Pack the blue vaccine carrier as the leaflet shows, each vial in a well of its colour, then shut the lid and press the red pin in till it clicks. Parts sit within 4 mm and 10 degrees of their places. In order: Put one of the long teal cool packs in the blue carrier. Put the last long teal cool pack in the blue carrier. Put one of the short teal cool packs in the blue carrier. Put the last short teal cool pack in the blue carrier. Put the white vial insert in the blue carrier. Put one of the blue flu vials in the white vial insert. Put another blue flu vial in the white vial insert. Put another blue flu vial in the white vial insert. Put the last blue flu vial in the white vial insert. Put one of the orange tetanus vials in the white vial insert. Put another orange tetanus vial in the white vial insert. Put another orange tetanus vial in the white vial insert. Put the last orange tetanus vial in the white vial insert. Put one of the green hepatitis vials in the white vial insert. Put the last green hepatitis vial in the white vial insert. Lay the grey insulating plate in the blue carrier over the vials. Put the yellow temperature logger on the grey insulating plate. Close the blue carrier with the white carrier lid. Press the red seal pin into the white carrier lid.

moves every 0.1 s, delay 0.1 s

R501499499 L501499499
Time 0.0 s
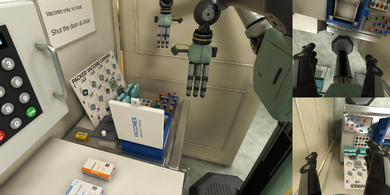C535 R526577506500600500483500401126t500425645i523574647m500574647r477574647e602504502 L545581391500600501516499599126t500576645i523426647m500426647r477426647e556507317

R501497499 L501498499
R501493498e497495499 L501494499e499495501
R501487498e497488499 L501487498e499488500
R502481499e497482499 L502481498e499482500
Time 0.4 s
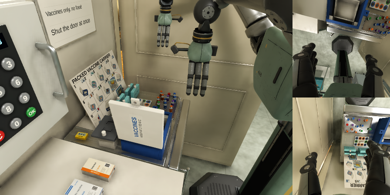C535 R526575506500600500483500401126t500425645i523574647m500574647r477574647e602503501 L545579391500600501516499599126t500576645i523426647m500426647r477426647e556506317

R502477499e497480498 L502478499e500480501
R501473498e497478495 L501473499e501478502
R501475498e496479496 L501475499e501479501
R501478499e497481498 L501479499e500480501
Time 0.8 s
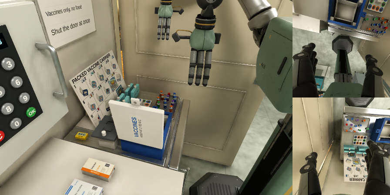C535 R526565506500600500483500401126t500425645i523574647m500574647r477574647e602494501 L545568391500600501516499599126t500576645i523426647m500426647r477426647e557497317

R501480499e497481499 L501481499e499481501
R501479499e497479498 L501479499e499480501
R502478499e497480498 L502479498e499480500
R502479499e497481499 L502480498e499481500
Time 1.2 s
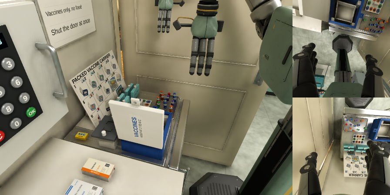C535 R526556506500600500483500401126t500425645i523574647m500574647r477574647e602485501 L545560391500600501516499599126t500576645i523426647m500426647r477426647e557488318

R502480498e497481499 L501480499e499481501
R501480498e497481499 L501480499e499481501
R501479499e496481499 L501480499e499481501
R501479499e497481499 L501479499e499481501
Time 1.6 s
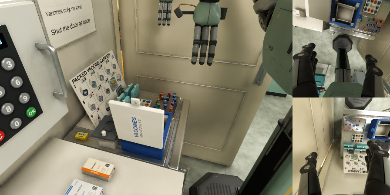C535 R526547506500600500483500401126t500425645i523574647m500574647r477574647e602476501 L545551391500600501516499599126t500576645i523426647m500426647r477426647e557479317

R501479499e497480498 L501479499e499481501
R502479499e497480498 L502480498e499481501
R502479498e497481499 L502480498e499480501
R502481498e497482500 L501481499e498481501
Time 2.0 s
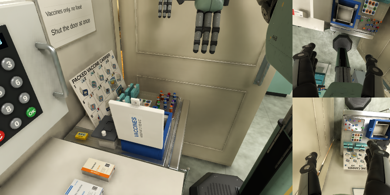C535 R526538506500600500483500401126t500425645i523574647m500574647r477574647e602467501 L545542391500600501516499599126t500576645i523426647m500426647r477426647e557470317

R501485499e496483502 L501485499e497483501
R501491499e496490501 L501492499e497490500
hold
hold
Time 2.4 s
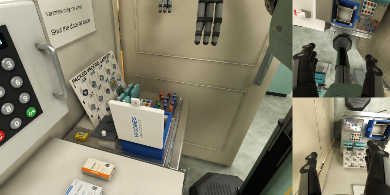C535 R526533506500600500483500401126t500425645i523574647m500574647r477574647e602460502 L545537391500600501516499599126t500576645i523426647m500426647r477426647e556463317

R501498498
L502498498
hold
R502498499
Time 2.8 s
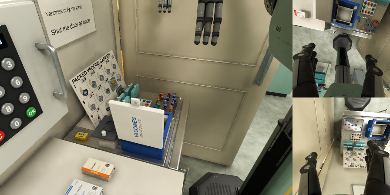C535 R526533506500600500483500401126t500425645i523574647m500574647r477574647e602460502 L545537391500600501516499599126t500576645i523426647m500426647r477426647e556463317

R504499501 B501501501
R506499504500501500500 B501502503
R507499505 B502503505
R510499507500501500500 B503504507
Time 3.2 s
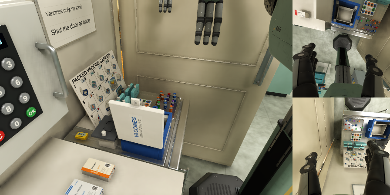C535 R527533506500600500483500401126t500425645i523574647m500574647r477574647e602460502 L545537390500600501515499599126t500576645i523426647m500426647r477426647e556463317

R513499509501502500500 B503505509
R515498512501503500500 B504506511
R518498514500503500500 B505506512
R520499516500502500500 B506507513
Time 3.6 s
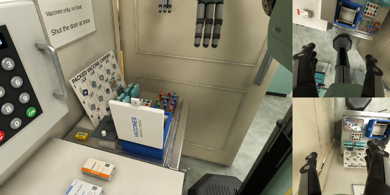C535 R527533506500600501483501401126t500425645i523574647m500574647r477574647e602460502 L543537385500600501512499599126t500576645i523426647m500426647r477426647e556463312

R520499518500503500500 B506508515
R522498520500503500500e516500508 B506509517
R524499521500503500500e518498507 B507510518
R527499522501504500500e520499507 B507511519
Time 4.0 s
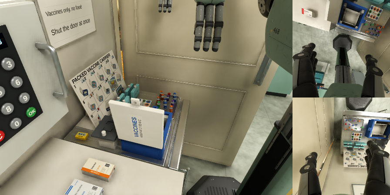C535 R527533507500600500483500401126t500425645i523574647m500574647r477574647e602461503 L540537377500600501508499600126t500576645i523426647m500426647r477426647e557463305

R528498523501504500500e520499507 B508511519
R529498525500504499500e521499507 B508512521
R530499528500505500500e522499507 B509513522
R530500527501505500500e523499506 B508512522
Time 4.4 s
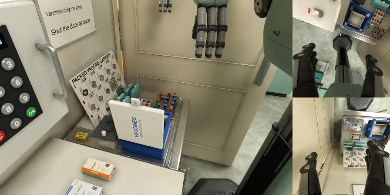C535 R527533506500600500483500401126t500425645i523574647m500574647r477574647e601461500 L536537366500600501501499600126t500576645i523426647m500426647r477426647e558463295

R532498528501504500500e523499505 B509513523
R532498529500504499500e522499504 B509513524
R533499528500505499500e521499503 B509513524
R532499528501505500500e522498502 B509513524
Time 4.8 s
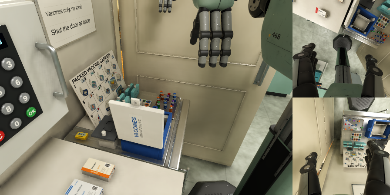C535 R527533506500600500483500401126t500425645i523574647m500574647r477574647e601461495 L534537353500600501494499600126t500576645i523426647m500426647r477426647e560463284

R533498530501505500500e522499502 B510514524
R533498530501505500500e520499502 B510514524
R531499528501504499500e518499501 B509513523
R531499528501504499500e516499500 B508513522
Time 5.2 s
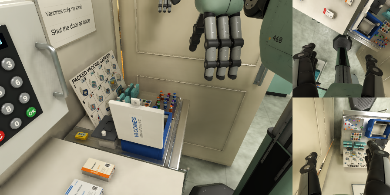C535 R527533506499600500483500401126t500425645i523574647m500574647r477574647e599461488 L532537339500600501487499599126t500576645i523426647m500426647r477426647e563463272

R531499528500505500500e516499500 B508512522
R530498527500505500500 B509512522
R529498527501504500500 B509512521
R527499524501504499500 B508511520
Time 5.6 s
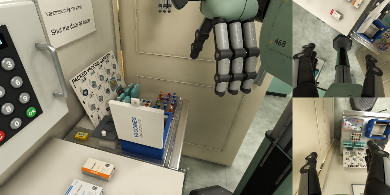C535 R527533506499600500483500401126t500425645i523574647m500574647r477574647e597461480 L531537327500600501480499598126t500576645i523426647m500426647r477426647e567463262

R525499521501504499500 B507510519
R524499522500503500500 B507510517
R523499521500503500500 B506509516
R521498518501503500500e506497498 B505508515
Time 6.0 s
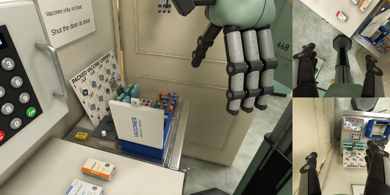C535 R527533506500600500483500401126t500425645i523574647m500574647r477574647e594461474 L530537316500600501475499597126t500576645i523426647m500426647r477426647e570463253

R519499517501503500500 B505507514
R517499514 B505507511
R513499512500502500500 B504506510
R511499509 B503504508
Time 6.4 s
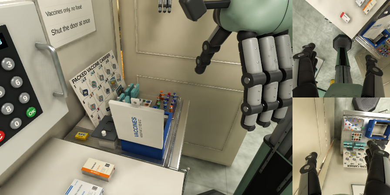C535 R527533506500600500484500401126t500425645i523574647m500574647r477574647e591461469 L531537309500600501471499596126t500576645i523426647m500426647r477426647e573463248

R510499507500501500500 B503503507
R508499506500501500500 B502503505
R505499503
R504498500
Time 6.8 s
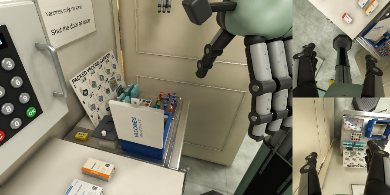C535 R526533506500600500483500401126t500425645i523574647m500574647r477574647e589461466 L531537305500600501469499595126t500576645i523426647m500426647r477426647e575463245

R503499500
hold
hold
hold
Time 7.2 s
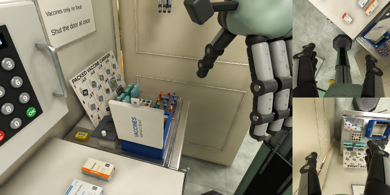C535 R527533506500600500483500401126t500425645i523574647m500574647r477574647e589461466 L531537306500600501469499595126t500576645i523426647m500426647r477426647e575463244

hold
hold
hold
hold
R502500500
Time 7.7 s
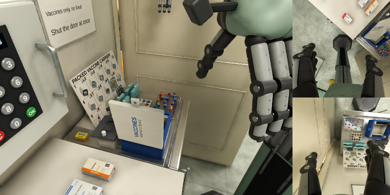C535 R527533506500600500483500401126t500425645i523574647m500574647r477574647e589461466 L531537305500600501469499595126t500576645i523426647m500426647r477426647e575463244

R503503501499501500500
R504509502498502500500
R505516504498503501500
R506523505497505501500
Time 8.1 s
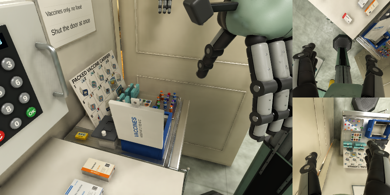C535 R527535506500600499482499402126t500425645i523574647m500574647r477574647e589462467 L531537305500600501469499595126t500576645i523426647m500426647r477426647e575463244

R506529505495506500500e502523517
R505536504495506500500e501528520
R503542502494506500500e500531520
R501548498494507499500e498535520
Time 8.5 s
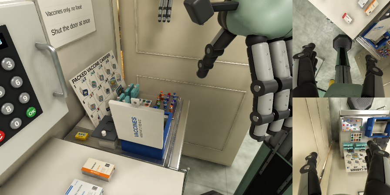C535 R529548509499600492474492404126t500425645i523574647m500574647r477574647e591471474 L531537305500600501469499595126t500576645i523426647m500426647r477426647e575463244

R497551493494507499500e495538519
R492555487493505499500e491541518
R488555482494504498500e486542516
R483555476494504498500e482543513
